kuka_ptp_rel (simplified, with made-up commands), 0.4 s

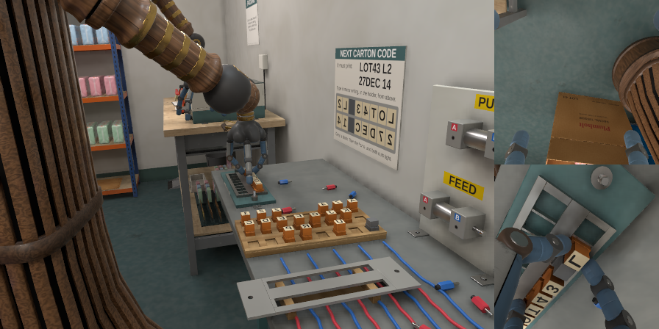R joints -32 52 -70 64 48 -88 88, 406 398 863, 0 0 -100, 100 3 0, 23, tips 0 -22 178, 115 0 177, 0 21 179, -117 0 176. L joints 107 120 -142 115 106 -34 143, 211 744 1022, 0 0 -100, 93 -38 0, 195, tips 0 110 179, 110 0 179, 0 -110 179, -110 0 179. Torso joints 475. Base. Camera 413 -862 1271, -1 96 -30, 100 -1 -5

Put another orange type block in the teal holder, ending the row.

R: PTP_REL {A1 0.26, A2 0.15, A3 0.15, A4 0.80, A5 0.04, A6 -0.71, A7 0.23}
R: GRIP(26.2)
R: SET_thumb({thumb_x 0.0, thumb_y -0.7, thumb_z -0.6})
R: SET_index({index_x 21.3, index_y 0.0, index_z -11.8})
R: SET_ring({ring_x -19.6, ring_y 0.0, ring_z -11.8})
